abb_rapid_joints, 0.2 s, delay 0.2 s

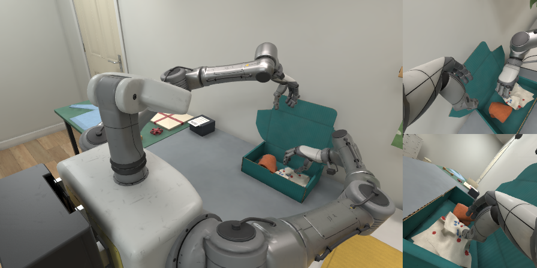R joints 73 37 -60 53 135 -66 -76, 762 -84 79, 1 41 -91, -1 91 41, 36, tips 14 24 134, 25 77 135, 7 77 135, -11 77 131. L joints 97 38 -64 84 73 -74 44, 763 4 346, 5 -1 -100, -91 42 -5, 52, tips 13 -17 134, 25 -85 135, 7 -85 135, -11 -86 131. Torso joints 640. Base. Camera -110 -346 724, 63 59 -51, 69 -73 1
T_ROB_R: MoveAbsJ [72.7,37.1,-59.7,53.0,135.3,-65.9,-76.3], vmax, fine, tool0;
T_ROB_R: g_MoveTo 36.2;
T_ROB_R: Set_thumb [14.3,24.5,134.2];
T_ROB_R: Set_index [25.0,76.7,135.2];
T_ROB_R: Set_middle [6.8,77.0,135.1];
T_ROB_R: Set_ring [-11.3,77.2,130.9];
T_ROB_L: MoveAbsJ [96.5,38.4,-63.7,84.3,73.0,-74.3,43.9], vmax, fine, tool0;
T_ROB_L: g_MoveTo 51.7;
T_ROB_L: Set_thumb [13.1,-16.9,133.9];
T_ROB_L: Set_index [24.9,-84.9,135.3];
T_ROB_L: Set_middle [6.6,-84.6,135.0];
T_ROB_L: Set_ring [-11.1,-85.6,131.0];
Set_torso [639.8];
Set_base [0.0,0.0,0.0];

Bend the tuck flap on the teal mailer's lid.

T_ROB_R: MoveAbsJ [71.6,36.9,-58.5,52.3,136.3,-66.4,-77.0], vmax, fine, tool0;
T_ROB_R: Set_thumb [13.8,24.6,134.2];
T_ROB_R: Set_index [24.8,76.3,135.3];
T_ROB_R: Set_middle [6.3,77.5,135.7];
T_ROB_L: MoveAbsJ [103.3,24.8,-69.7,61.6,60.7,-72.8,57.5], vmax, fine, tool0;
T_ROB_L: g_MoveTo 51.8;
T_ROB_L: Set_thumb [12.9,-17.0,133.8];
T_ROB_L: Set_index [24.6,-85.0,134.9];
T_ROB_L: Set_middle [6.4,-85.4,134.9];
Set_base [0.1,0.0,0.0];
